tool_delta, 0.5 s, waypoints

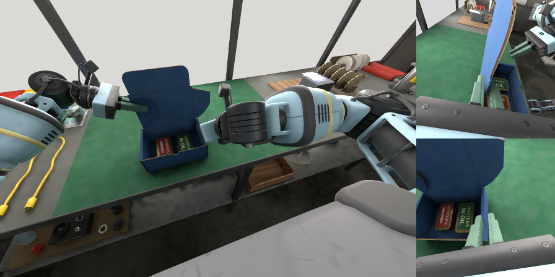R 3 320 325, -33 69 64, 89 0 46, 12. L -211 275 377, 87 43 23, 25 1 -97, 8. Base. Camera 1221, 0 75 66, 100 0 0

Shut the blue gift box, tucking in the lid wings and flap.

R530545501531510476488 L500500500500500500492 B500500500
